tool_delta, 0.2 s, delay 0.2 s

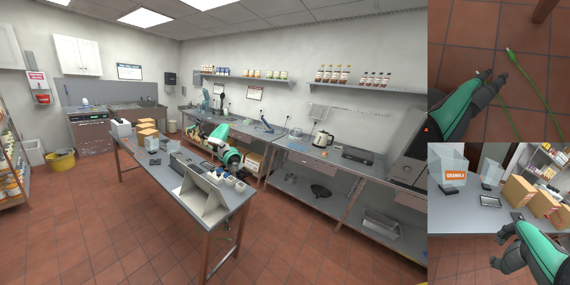R -218 685 1817, 3 99 -14, -97 0 -23, 31, tips 15 24 124, 24 70 125, 6 70 125, -10 40 66, -21 39 60. L 229 1593 1326, -69 71 -15, -73 -67 17, 49, tips 69 -88 87, 34 -146 93, 6 -157 97, -23 -148 93, -49 -123 83. Base. Camera 1679, 4 38 92, 100 -9 0

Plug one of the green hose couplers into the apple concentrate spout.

R500500500500500500501t500500500i500500500m500500500l500500500 L499499504502499500499t500500500i500501501m500500500r500500500l500500500 B500500500
